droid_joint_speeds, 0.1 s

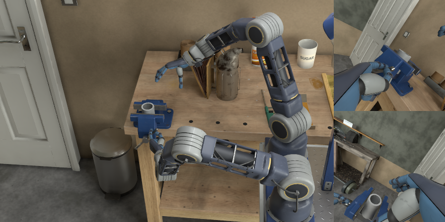R joints 43 19 4 111 77 46 -87, 676 -324 1138, 26 40 -88, 96 -7 26, 81, tips 13 -11 103, 18 89 104, 3 90 105, -11 90 102. L joints 4 63 25 102 110 56 -85, 689 -199 961, -33 -94 -12, -94 33 5, 0, tips 28 -66 80, 23 -98 99, 4 -34 54, -8 -32 49. Torso joints 577. Camera 385 1241 2328, 15 -75 -64, -99 -14 -6

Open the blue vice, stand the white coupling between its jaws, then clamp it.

[0.00, 0.00, 0.00, 0.00, 0.00, 0.00, 0.00, 0.00, 0.000, 0.000, 0.000, 0.000, 0.000, 0.000, 0.000, 0.000, 0.000, 0.000, 0.000, 0.000, 0.00, 0.00, 0.00, 0.00, 0.00, 0.00, 0.00, 1.00, 0.000, 0.000, 0.000, 0.014, 0.008, 0.007, 0.000, 0.000, 0.000, 0.000, 0.000, 0.000, 0.000]
